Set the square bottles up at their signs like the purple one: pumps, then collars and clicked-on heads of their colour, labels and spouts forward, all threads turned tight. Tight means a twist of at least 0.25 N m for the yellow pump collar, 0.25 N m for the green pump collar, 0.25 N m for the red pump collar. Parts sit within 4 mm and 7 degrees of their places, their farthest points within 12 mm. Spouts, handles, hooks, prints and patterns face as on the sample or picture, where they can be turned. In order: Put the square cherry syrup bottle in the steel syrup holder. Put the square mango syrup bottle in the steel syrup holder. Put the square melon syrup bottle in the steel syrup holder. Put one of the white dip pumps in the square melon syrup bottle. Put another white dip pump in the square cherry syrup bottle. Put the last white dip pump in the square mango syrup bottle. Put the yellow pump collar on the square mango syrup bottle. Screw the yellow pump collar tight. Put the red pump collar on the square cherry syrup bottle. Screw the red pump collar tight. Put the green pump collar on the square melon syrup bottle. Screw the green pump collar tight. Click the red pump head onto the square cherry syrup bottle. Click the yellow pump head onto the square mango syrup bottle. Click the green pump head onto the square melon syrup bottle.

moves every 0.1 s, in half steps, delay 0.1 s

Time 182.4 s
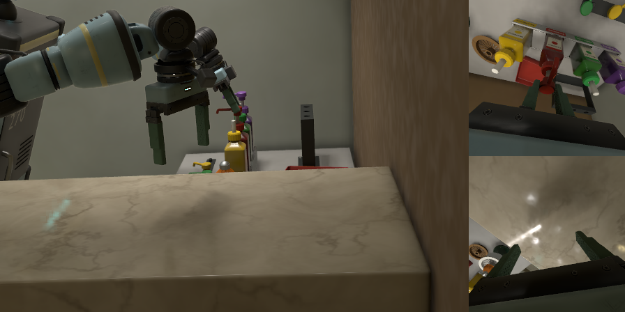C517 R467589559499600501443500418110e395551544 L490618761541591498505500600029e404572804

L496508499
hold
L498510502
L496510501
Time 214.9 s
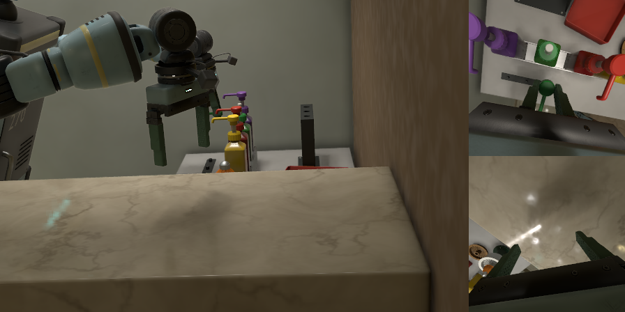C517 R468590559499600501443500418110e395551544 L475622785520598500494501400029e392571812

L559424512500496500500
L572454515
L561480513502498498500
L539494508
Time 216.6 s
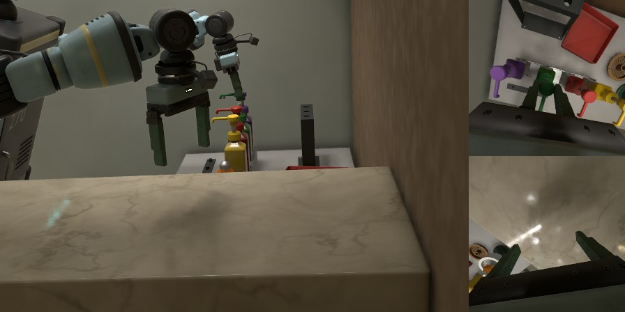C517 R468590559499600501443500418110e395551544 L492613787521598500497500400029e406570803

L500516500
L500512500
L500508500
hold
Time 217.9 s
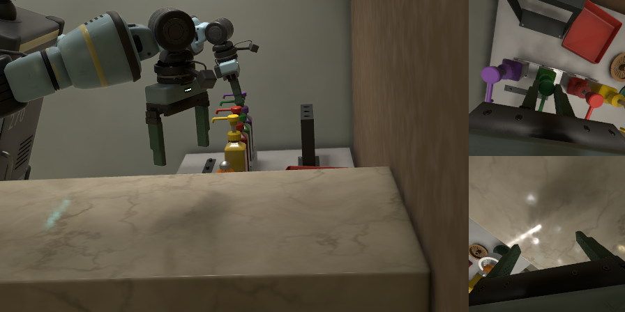C517 R467590559499600501443500418110e395551544 L491618787521598499497500400029e405572803

L500528500
L500532500
L502536500
L500542500
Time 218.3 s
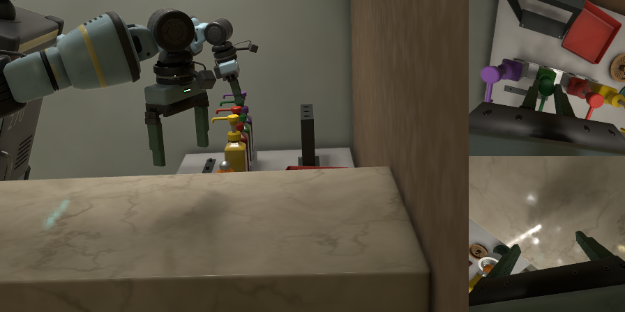C517 R467590559499600501443500418110e395551544 L491619787522597499497500400029e405572803

L500546500
R505502503 L505504503500500500500
L502504500499500504500
hold
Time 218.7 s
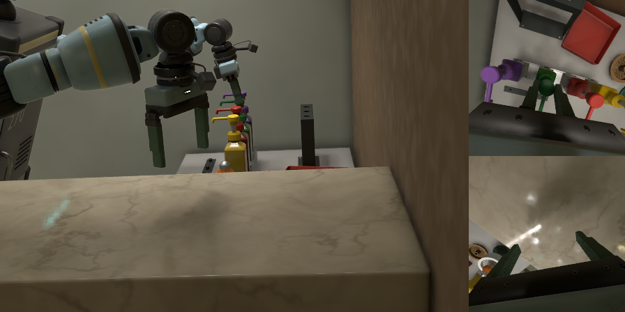C517 R467591559499600501443500418110e395552544 L492618787522597499497500400029e405573804

hold
hold
hold
L500504500501500504500
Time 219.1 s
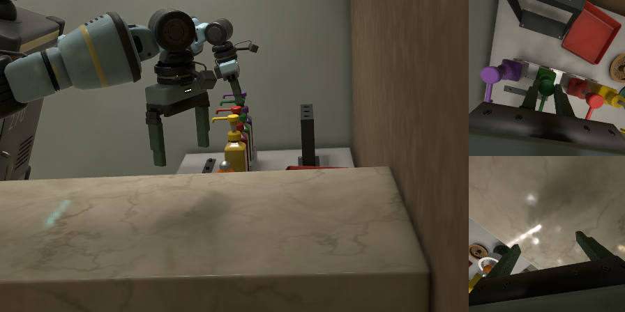C517 R467590559499600501443500418110e395551544 L492619787522597499498500400029e405573803

L498500500
L498498500
L498496500
hold
hold
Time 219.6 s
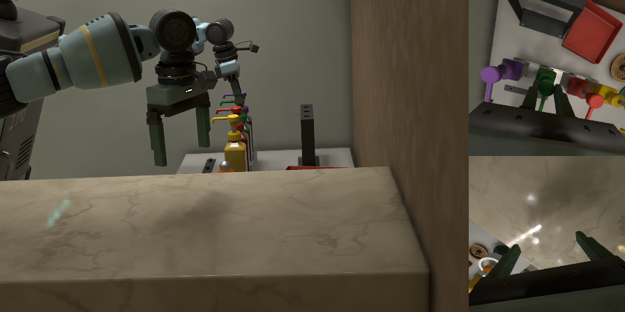C517 R468590559499600501443500418110e395551544 L491619787521598500498500400029e405573803

L500498500
L500498500500502502519
hold
L498498500500500500500
hold
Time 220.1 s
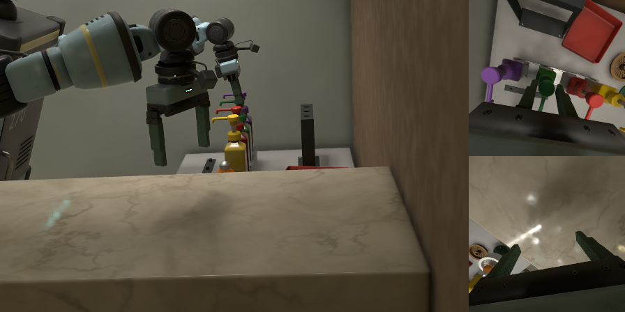C517 R468590559499600501443500418110e395551544 L492618787520598499497500400036e406572803

L500502500
L498490500
L494474499500500500540
L482452498500500500540
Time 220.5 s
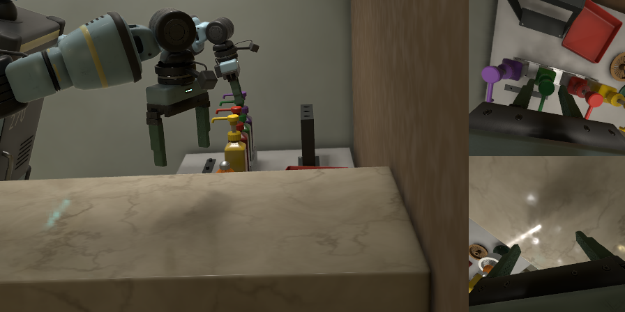C517 R468590559499600501443500418110e395551544 L491617787520598499497500400048e406572803

L469438493502500500528
L451444479
L441462471
L450480475
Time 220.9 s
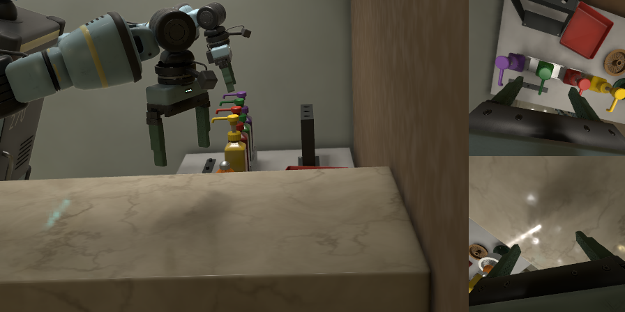C517 R468590559499600501443500418110e395551544 L485606784521598500497501400090e402569806

L467490483
L486496491
hold
L500500500
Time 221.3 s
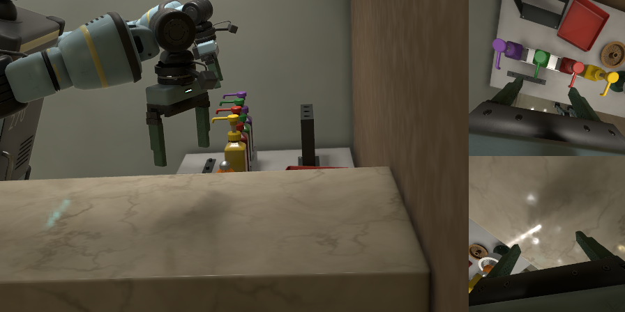C517 R468590559499600501443500418110e395551544 L477602781521598500497501400090e397568809

hold
hold
hold
hold
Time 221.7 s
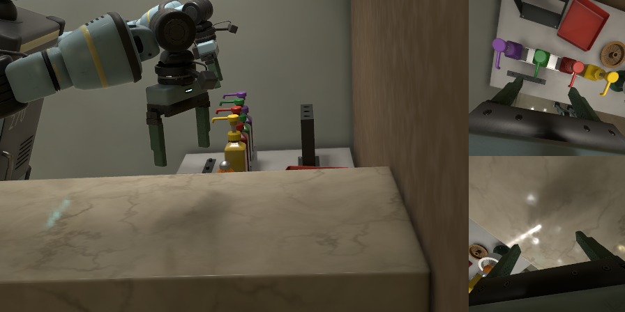C517 R468590559499600501443500418110e395551544 L477602780521598500497501400090e397568809

hold
hold
hold
hold
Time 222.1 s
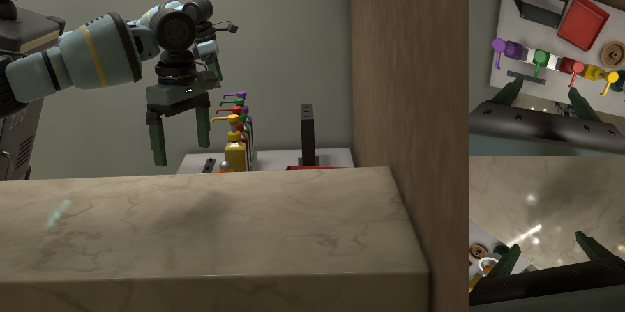C517 R468590559499600501443500418110e395551544 L477602780521598500497501400090e397568809

done
